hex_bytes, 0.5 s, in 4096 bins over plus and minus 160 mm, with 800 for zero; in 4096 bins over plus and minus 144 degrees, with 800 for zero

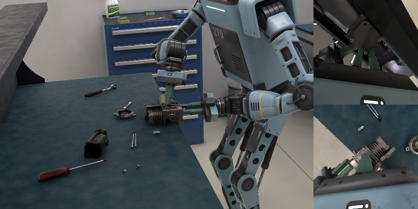R 12 607 1688, -20 90 -38, -90 -2 43, 0. L 80 636 1671, -100 0 -9, 8 52 -85, 18. Base. Camera 697, -2 34 94, 100 5 0

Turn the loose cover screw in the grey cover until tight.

800800800800800800FFF7FF7F9804801804B6FFFF800800800
